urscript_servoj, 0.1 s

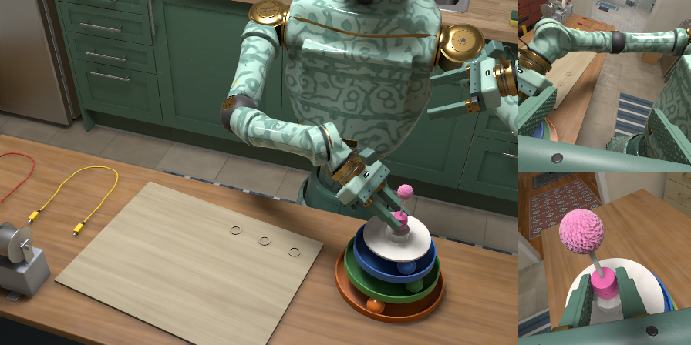R joints 82 2 -61 72 -120 60 -29, 597 172 185, 26 82 -51, 95 -31 -1, 28. L joints 64 47 -4 115 -95 114 -55, 399 199 348, 3 -90 -44, -100 -4 1, 110. Torso joints 273. Camera 1498 162 1043, -72 -22 -65, -29 96 -1
servoj([1.4384, 0.0362, -1.0724, 1.2580, -2.0954, 1.0439, -0.5126]) # right
rq_move(190) # right
servoj([1.1198, 0.8188, -0.0656, 2.0126, -1.6605, 1.9933, -0.9674]) # left
rq_move(0) # left
set_torso([0.273])

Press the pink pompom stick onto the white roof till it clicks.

servoj([1.4201, 0.0333, -1.0799, 1.2458, -2.0951, 1.0286, -0.5240]) # right
rq_move(254) # right
servoj([1.1197, 0.8191, -0.0675, 2.0087, -1.6611, 1.9937, -0.9712]) # left
